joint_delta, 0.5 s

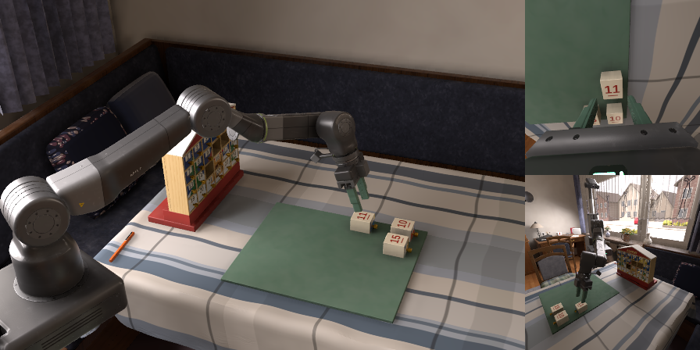R joints 13 82 23 -17 66 -118, 812 -302 95, 11 -30 -95, 94 35 -1, 55. Torso joints 499. Base. Camera -463 -1225 1134, 60 61 -52, 69 -72 -5

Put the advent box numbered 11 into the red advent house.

R499515498487479510500 B500500500
